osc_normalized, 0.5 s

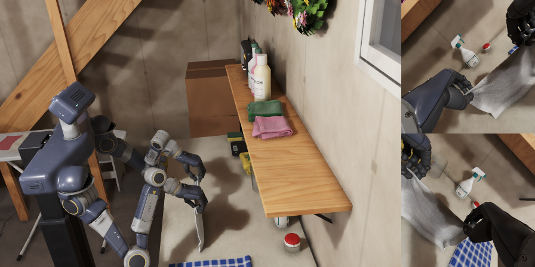R 480 -96 212, 13 3 -99, 97 20 13, 0, tips 17 45 122, 21 61 126, 3 58 125, -12 53 122, -28 56 109. L 480 105 213, 14 -3 -99, -97 18 -14, 2, tips 18 -44 122, 23 -62 126, 5 -60 125, -13 -55 122, -28 -56 109. Base. Camera 560 -1302 1170, -3 89 -46, 100 -2 -9

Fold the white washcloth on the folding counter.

[0.273, 0.012, -0.305, -0.021, 0.129, -0.001, 1.00, 0.000, 0.000, 0.000, 0.000, 0.000, 0.000, 0.000, 0.000, 0.000, 0.000, 0.000, 0.000, 0.000, 0.000, 0.000, 0.270, 0.006, -0.297, 0.020, 0.151, -0.001, 1.00, 0.000, 0.000, 0.000, 0.000, 0.000, 0.000, 0.000, 0.000, 0.000, 0.000, 0.000, 0.000, 0.000, 0.000, 0.000, 0.000, 0.000, 0.000]
